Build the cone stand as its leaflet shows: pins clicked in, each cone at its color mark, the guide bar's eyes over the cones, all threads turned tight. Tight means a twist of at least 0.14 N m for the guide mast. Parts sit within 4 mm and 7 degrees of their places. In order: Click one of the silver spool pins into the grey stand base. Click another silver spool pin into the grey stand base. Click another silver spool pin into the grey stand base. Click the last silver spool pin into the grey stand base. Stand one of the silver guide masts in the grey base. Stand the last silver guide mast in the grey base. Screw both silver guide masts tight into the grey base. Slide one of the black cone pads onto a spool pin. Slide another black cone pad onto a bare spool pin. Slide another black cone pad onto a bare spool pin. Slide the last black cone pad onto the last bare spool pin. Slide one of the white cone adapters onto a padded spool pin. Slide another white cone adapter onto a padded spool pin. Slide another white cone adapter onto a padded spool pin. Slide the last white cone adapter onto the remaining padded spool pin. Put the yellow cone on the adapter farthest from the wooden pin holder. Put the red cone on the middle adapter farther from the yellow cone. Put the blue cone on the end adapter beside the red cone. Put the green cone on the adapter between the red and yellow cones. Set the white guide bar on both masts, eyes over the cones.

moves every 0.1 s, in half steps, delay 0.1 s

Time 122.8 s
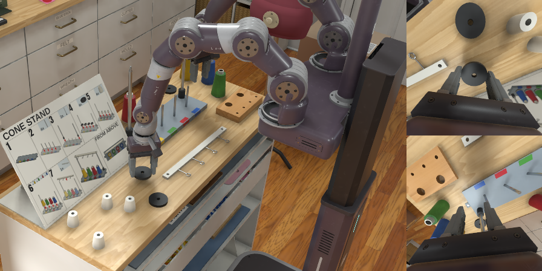C536 R523770707499600501424500435044e565658691 L481793601500600499405499468057e509671596

L513426587
L514430589
L514436594
L514442598
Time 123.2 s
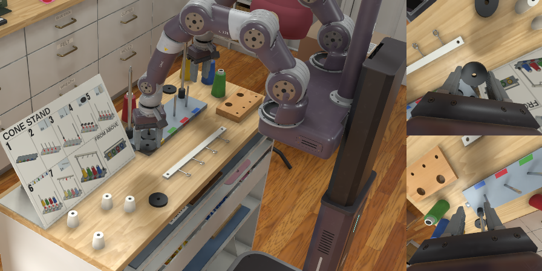C536 R523770707499600501424500435044e565658691 L484778618500600499405499468057e516659607

L515452601503500499500
L515456605
L515466610
L515474610
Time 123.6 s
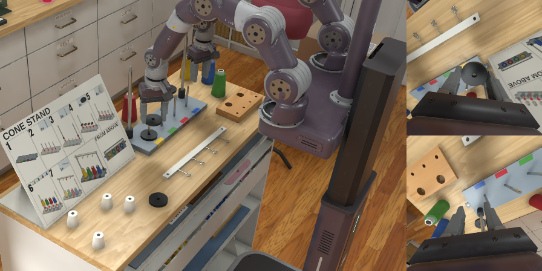C536 R523770707499600501424500435044e565658691 L486767638500600499405499468057e522654617

L515482612
L515490610
L516496599
L513498582
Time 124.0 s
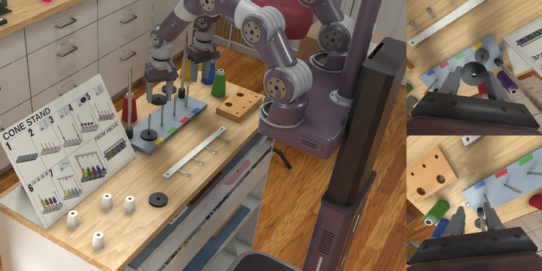C536 R523770707499600501424500435044e565658691 L489763662500600499405500468057e527657629

L510498558
L506498538
L503500517
L502498505
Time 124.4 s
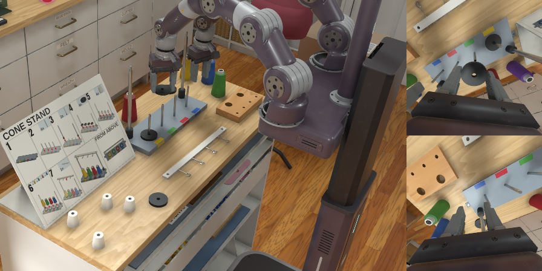C536 R523770708499600500424500435044e565658691 L491763675500600500405500468057e529662636

hold
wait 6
L502498496
hold
hold
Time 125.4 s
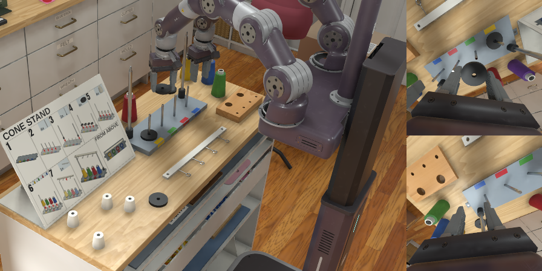C536 R523770707499600500424500435044e565658691 L492763676500600500405500468057e529662636

L501498498
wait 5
L503504488
L506514478
L509530473
L507540477
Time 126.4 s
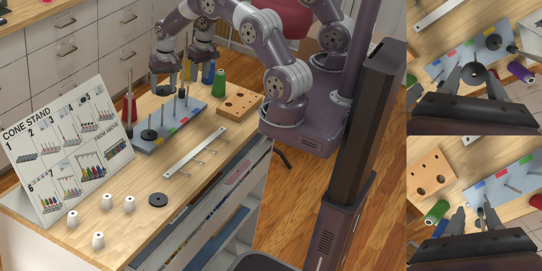C536 R523770707499600500424500435044e565658691 L492765674500600500405500468057e528662635

L505540485
L503532495
L502526496
L503518499
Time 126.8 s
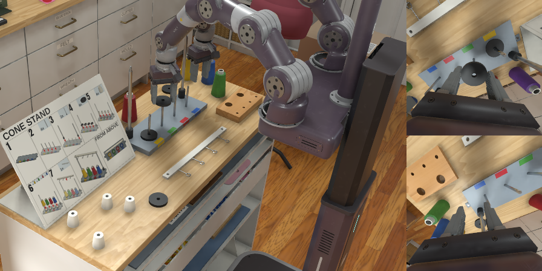C536 R523770707499600500424500435044e565658691 L492773671500600500405500468057e527666636

L503508499
hold
hold
L501498498
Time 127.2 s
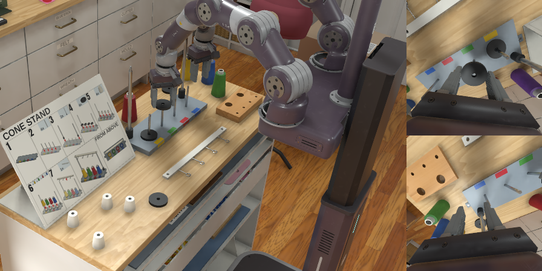C536 R523770707499600500424500435044e565658691 L493776671500600500405500468057e526668636

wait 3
L503514499
L503532499
L504554497
L504568497
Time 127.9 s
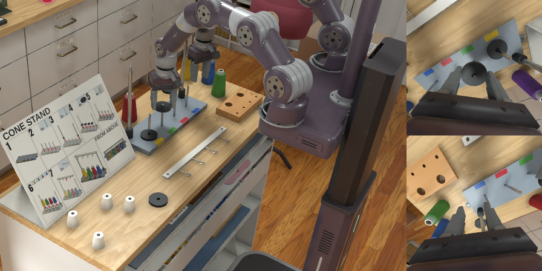C536 R523770707499600500424500435044e565658691 L493779671500600500405500468057e526671637

L504570497
L503558499
L504538497
L504522497
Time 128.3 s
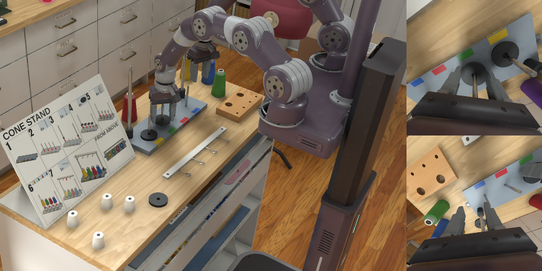C536 R523770707499600500424500435044e565658691 L493793671500600500405500468057e524682639

hold
hold
hold
L503498499500500500511
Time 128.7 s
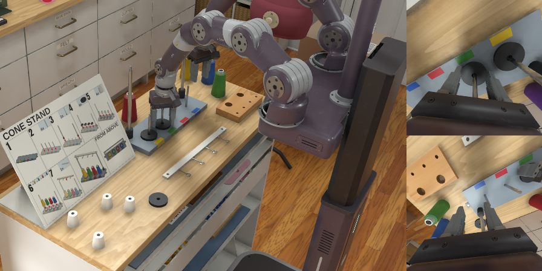C536 R523770707499600500424500435044e565658691 L493796670500600500405500468057e524685639

hold
hold
L501498498
R504500506 L501490498
R508504520500498500500 L501474498
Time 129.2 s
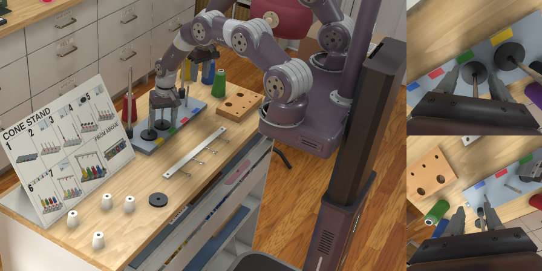C536 R523770707499600500424500435044e565658691 L493796671500600500405500468068e524685639

R513508537502492501500 L502452496
R518512553505484504500 L506434492
R519516565506476505505 L514432476
R520518572508470506500 L525446452
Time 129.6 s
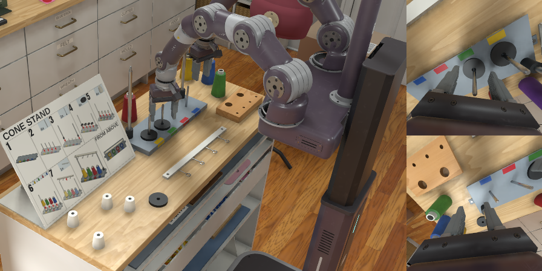C536 R525772715498600501428500431044e566660695 L493788670500600500405500468068e525676638

R513520573507466508512 L532470429
R502524574508464511500 L537492407
R484528570508464511512 L533506391498500499504
R464530560506462510500 L524512383
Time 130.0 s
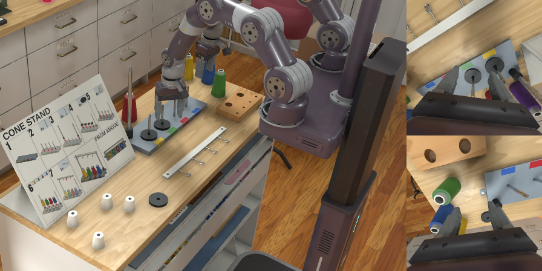C536 R527776730492600504446499416061e569665704 L499780657499600500405500468068e527664631

R445528544506464510506 L511512381498500499504
R431528527506464510500 L503512379
R424524510505464512500 L496514380500500500504
R422520495505464513500 L492514380
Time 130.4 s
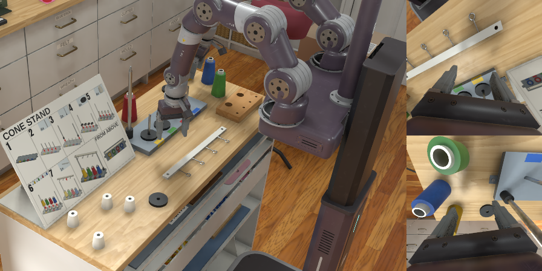C536 R517783741484599505470500405079e566677709 L502783632500600500405500468076e523660619

R423516489503468512500 L490512379
R427514486502472510500 L490512379
R439512488501482507500 L491512382
R455510492500490504500 L492512380
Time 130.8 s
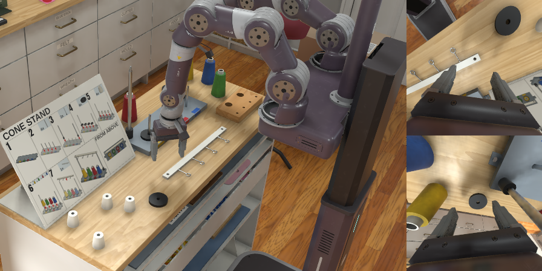C536 R501787739476597502493500400079e561689709 L499786608500600501405500468080e517661602

R472504493 L491512387
L494510399
R499498497501500503500 L495508420
R503498499 L496506445497500501500
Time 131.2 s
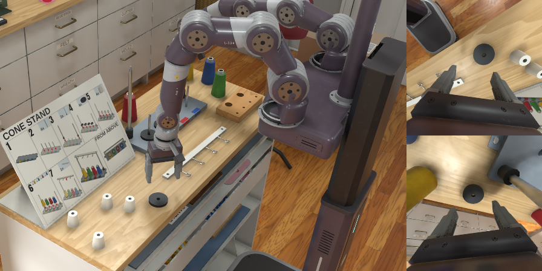C536 R494789738475597500498500400079e559697707 L497788585500600501405500468080e514663584

L500502469
L501500485
hold
hold
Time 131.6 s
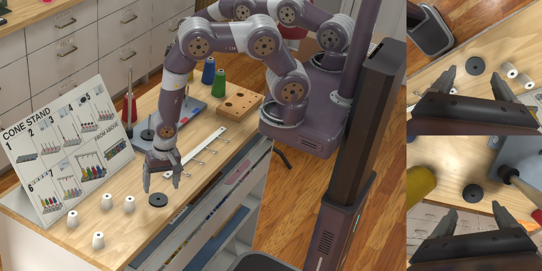C536 R494789738474597501498500400079e559696707 L496789577500600500405500468080e513664578

hold
hold
hold
L502498501
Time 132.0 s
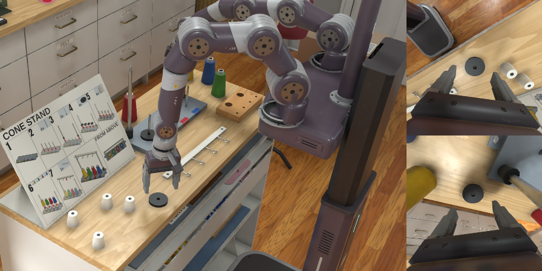C536 R494789738474597501498500400079e559696707 L496789577499600500405500468080e513664578

R504498502 L503498504
hold
hold
hold
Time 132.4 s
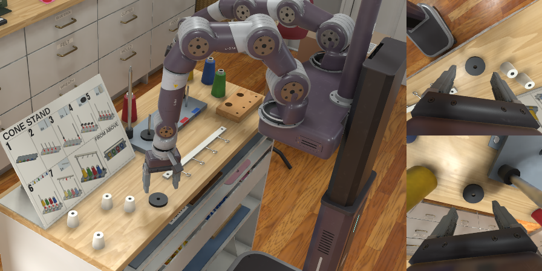C536 R494789738474597501498500400079e559696708 L496789578499600500405500468080e513664579

L499508502
L498520504
L498534504
L498540504500502500500
L499540502
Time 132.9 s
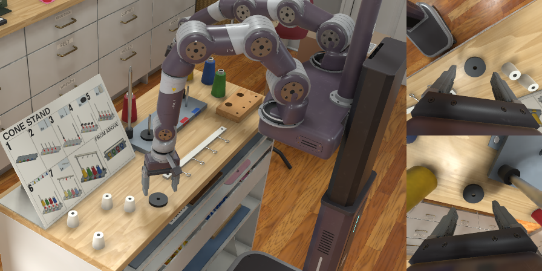C536 R494789738474597501498500400079e559696708 L496793578500600500405500468080e512668579

L500532500
R503496499 L502522501
L504512502
L502504501
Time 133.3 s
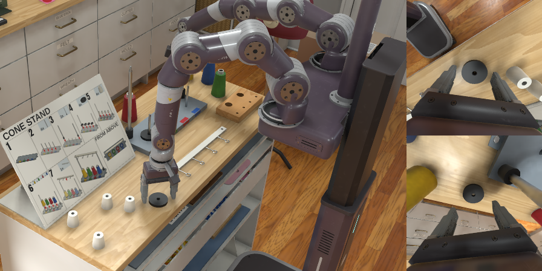C536 R494789738474597501498500400079e560696708 L495801578500600500405500468080e509675579

L503500499
hold
L503498499500500500470
hold
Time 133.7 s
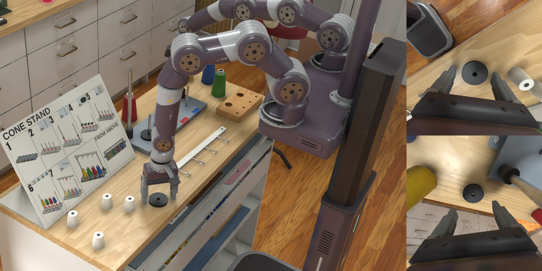C536 R494789738474597501498500400079e559696707 L495802578500600500405500468080e509676579

hold
hold
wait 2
L502482501
L503466504
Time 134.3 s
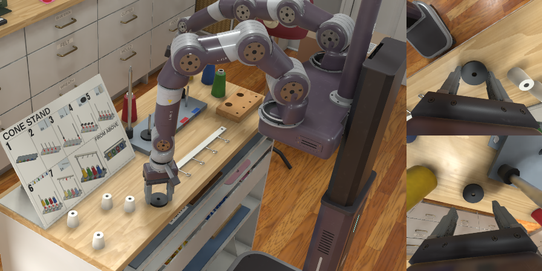C536 R494789738474597501498500400079e559696707 L495802578500600500405500468057e509676579

L504448515
L506438534
L505438563
L505446585
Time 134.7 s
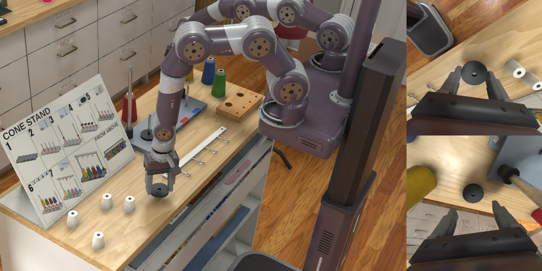C536 R494789738474597501498500400079e559696707 L495792582499600500405499468057e512667582

L506456601
L508464606
L508470606
L508474606
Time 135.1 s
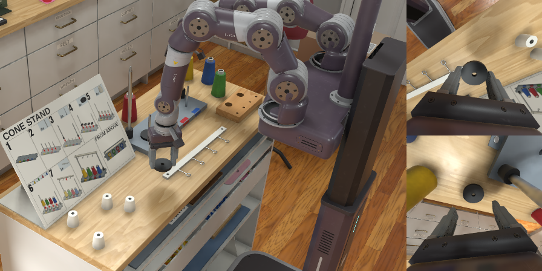C536 R494789738474597501498500400079e559696707 L496783601499600499405499468057e517658597

R503498499 L509476609
L508476611
L508476611
L507476608
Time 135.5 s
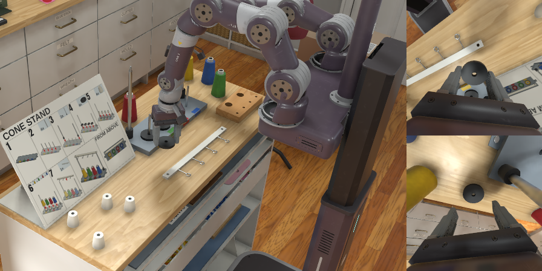C536 R494789738474597501498500400079e559696707 L498778623499600499405499468057e522656612

L507476608
L507474608
L507476608
L506476607
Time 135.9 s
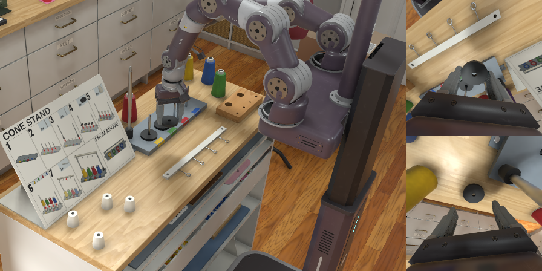C536 R494789739474597501498500400079e559696708 L499773646500600499405499468057e528656624

L506476607
L508476606
L508476606
L507476604
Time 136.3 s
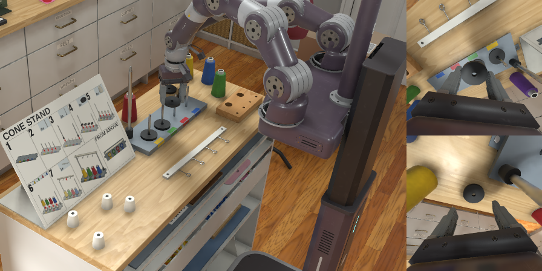C536 R494789739474597501498500400079e559696708 L500768669500600499405499469057e532659634

L506480592
L505482576
L503488553
L504490533
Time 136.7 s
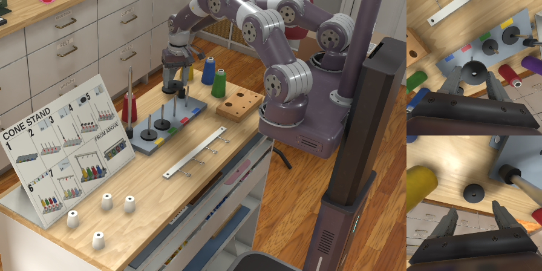C536 R494789739474597501498500400079e559696708 L502764688500600499405500469057e535665643

L502494514502498501500
L501496503
hold
hold
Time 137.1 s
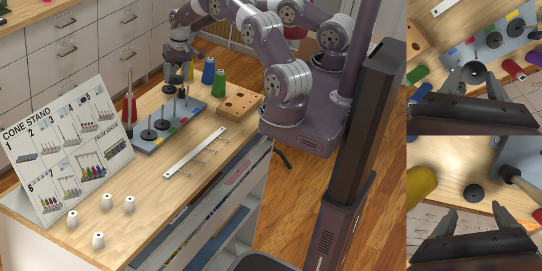C536 R494789739474597501498500400079e559696707 L502763693500600500405500468057e535667645

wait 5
L500498496
hold
L500498496
hold
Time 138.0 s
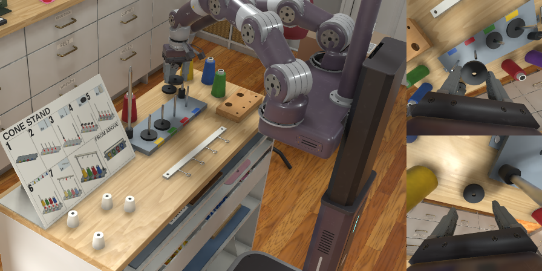C536 R494789739474597501498500400079e559696708 L502763693500600500405500468057e535667645

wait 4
L504506487
L506516478
L507530477
L506540478
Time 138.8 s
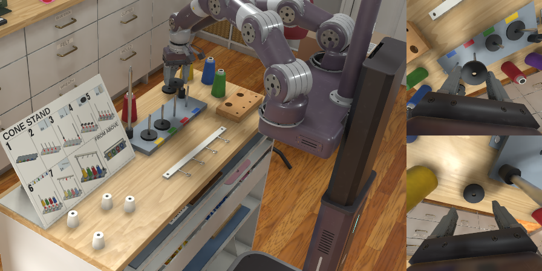C536 R494789739474597501498500400079e559696708 L502766690500600500405500468057e535667644

L505540485
L504534493
L502524496
L501516498
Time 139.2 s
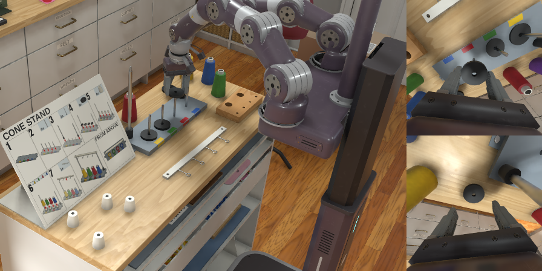C536 R494789739474597501498500400079e559696708 L503774688500600499405500468057e534671645

L501508498
hold
hold
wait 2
L502514496
